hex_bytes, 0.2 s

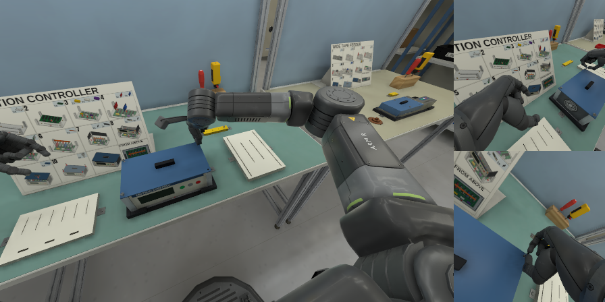R -100 398 455, 5 100 5, -39 -3 92, 0, tips 18 35 106, 19 54 108, 6 44 66, -10 42 59, -22 41 54. L -489 328 280, 64 77 3, 5 0 -100, 30, tips 15 -15 124, 15 -78 126, 6 -44 74, -10 -40 66, -22 -38 59. Base. Camera 502, 2 70 71, 100 -2 0

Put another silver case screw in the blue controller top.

7FE7FD8148408097FCFFE800800800800800800800800800800800800800800800800800800800800800AEF800800800800800800800800800800800800800800800800800800
